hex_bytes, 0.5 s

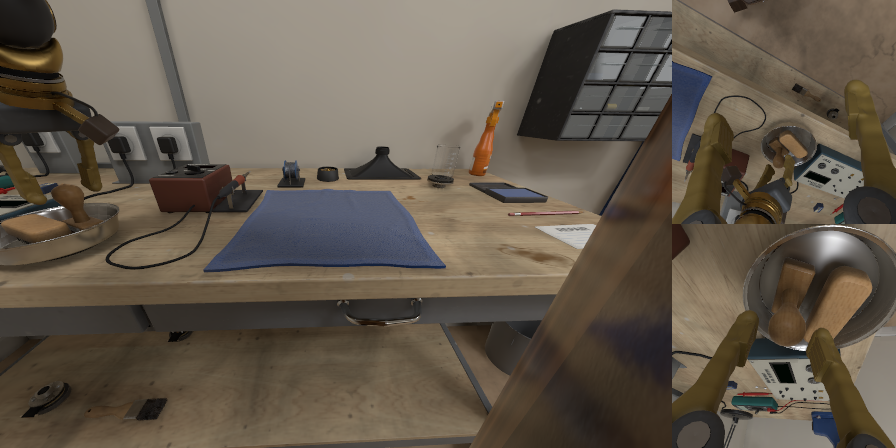R -404 104 323, -32 94 13, -38 0 -93, 46. L -279 -44 107, 0 100 0, -67 0 -74, 100. Camera 193, 1 45 89, 100 -1 0

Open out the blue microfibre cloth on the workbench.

AE87925B98948F8BAC97D800800800800800800000
